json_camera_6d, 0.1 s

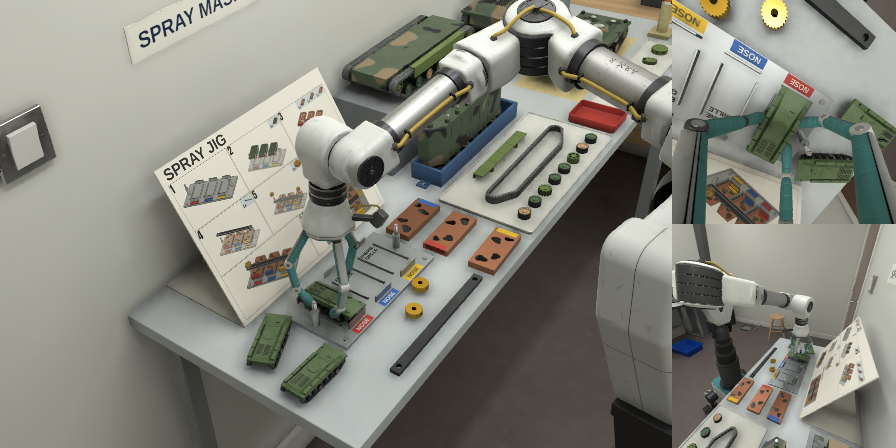R -12 131 1324, 0 85 53, -59 43 -68, 48, tips 0 -36 199, 22 17 198, -22 17 197. Base. Camera 1745, -5 -79 -61
{"arm": {"position": [-0.012, 0.131, 1.324], "rotation": [0.806, 0.311, -0.504, -0.592, 0.427, -0.683], "gripper": 0.048, "thumb": [0.000, -0.036, 0.199], "index": [0.022, 0.017, 0.198], "middle": [-0.022, 0.017, 0.197]}, "base": [0.000, 0.000, 0.000]}

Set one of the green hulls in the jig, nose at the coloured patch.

{"arm": {"position": [-0.011, 0.131, 1.325], "rotation": [0.805, 0.313, -0.504, -0.592, 0.463, -0.660], "gripper": 0.033, "thumb": [0.000, -0.024, 0.197], "index": [0.015, 0.009, 0.196], "middle": [-0.016, 0.010, 0.196]}, "base": [0.000, 0.000, 0.000]}
